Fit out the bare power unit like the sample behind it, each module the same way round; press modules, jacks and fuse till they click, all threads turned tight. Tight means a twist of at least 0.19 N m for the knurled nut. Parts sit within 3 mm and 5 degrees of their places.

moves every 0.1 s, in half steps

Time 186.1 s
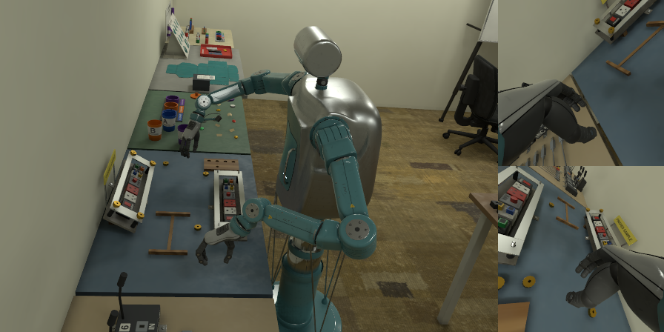C529 R454732680501600499446500416042t515518624i524575625m506575625e528661721 L494727503500600500600500507046t515484624i521423626m504422625e583672471

R382506545502548502500
R388514543502546502500
R413532535502540500500
R440544523502532502500
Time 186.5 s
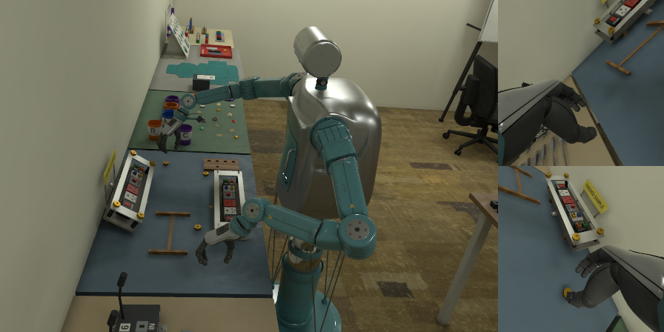C529 R432735688501600499422500437042t515518624i524575625m506576625e516665710 L494727503500600500600500507046t515484624i521423626m504422625e583672470

R469546512502520502500
R490540505502510502500
R498524502
R500510500
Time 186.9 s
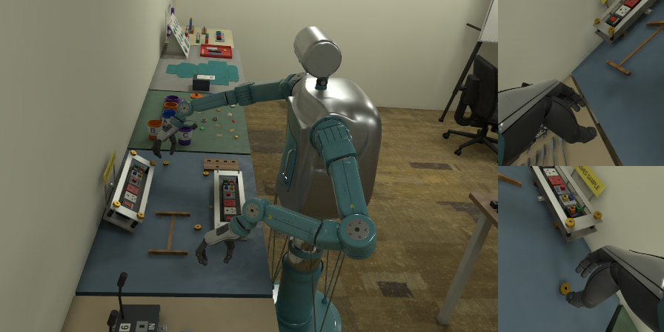C529 R427743690500600500417500445042t515518624i524575625m506576625e513670705 L494727504500600500600500507046t515484624i521423626m504422625e583672470

hold
hold
hold
hold
R500514500t500503500i500498500m500497500
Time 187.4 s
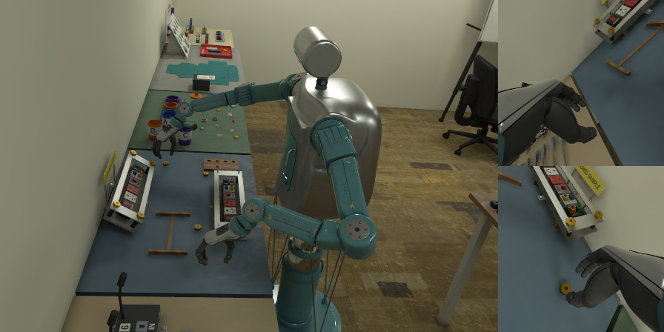C529 R427743690500600500417500445042t515518624i524575625m506576625e513670705 L495727503500600500600500507046t515484624i521423626m504422625e583672470

R502528500t500505500i500496500m500495500
R502540500i500496500
R500540500t500504500i500496500m500495500
R500536500t500504500i500496500m500495500
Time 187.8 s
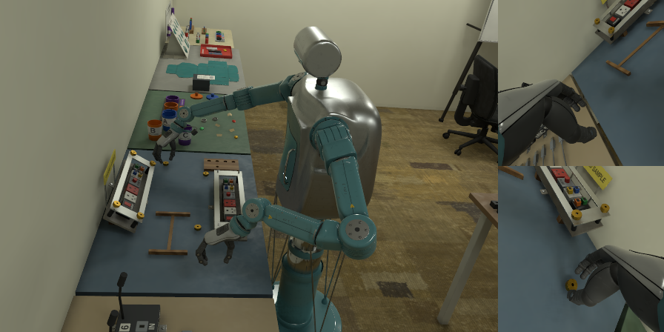C529 R428750690500600500417500445033t515523624i524571625m506570625e511674700 L495727504500600500600500507046t515484624i521423626m504422625e583672470

R500524500t500504500i500496500m500495500
R500514500t500504500i500496500m500495500
Rt500504500i500496500m500495500
Rt500505500i500496500m500495500
